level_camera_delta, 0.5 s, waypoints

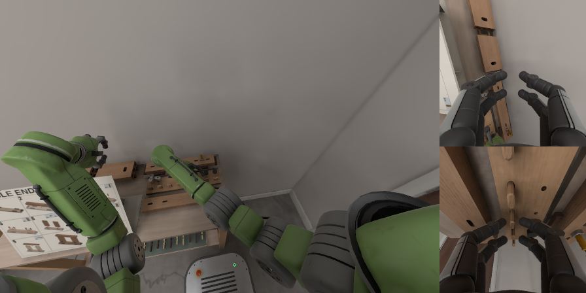R -101 677 369, 49 87 8, -16 0 99, 20, tips 18 -18 147, 18 18 147, -18 18 146, -18 -18 146. L -434 407 332, -35 71 61, 7 -63 77, 19, tips 19 18 146, 18 -18 146, -18 -18 146, -18 18 146. Base. Camera 1587, 0 75 66, 100 0 0

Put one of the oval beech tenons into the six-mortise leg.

R500500500500500500489t500505500i500495500m500496500r500504500 L500500500i500500500m500500500r500500500 B500500500
